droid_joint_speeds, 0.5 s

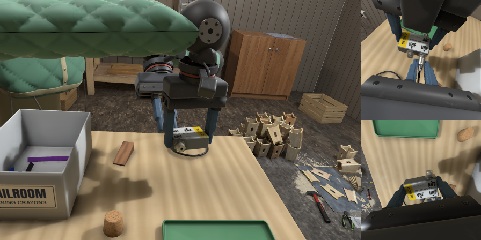R joints 95 23 -88 78 -89 95 81, 914 -43 109, 3 -3 -100, -44 -90 1, 75. L joints 75 31 -69 109 47 -72 -130, 847 -37 104, 65 -35 -67, -45 -89 4, 17. Torso joints 521. Camera 1194 -401 372, -58 68 -44, 72 69 10

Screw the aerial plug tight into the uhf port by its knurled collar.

[0.00, 0.00, 0.00, 0.00, 0.00, 0.00, 0.00, 0.44, 0.45, -0.25, -0.77, 0.02, -0.85, -0.76, -0.54, 0.90, 0.000]
